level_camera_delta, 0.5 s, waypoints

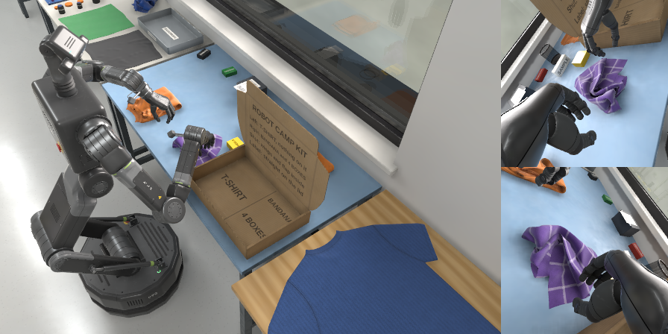R -205 1312 1308, 1 100 3, 14 -3 99, 30, tips 15 26 124, 21 70 125, 4 72 125, -12 71 121, -28 74 109. L -383 1264 1451, 0 100 0, -100 0 9, 27, tips 15 -26 124, 21 -68 125, 4 -68 125, -13 -69 121, -28 -70 109. Base. Camera 1385, 0 74 68, 100 -1 0

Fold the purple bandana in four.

R496526504500500500501t500498501i501499500m500499500r500499500l500499500 L496499508500499500505t500503500i500497500m500497500r500497500l500497499 B500500500
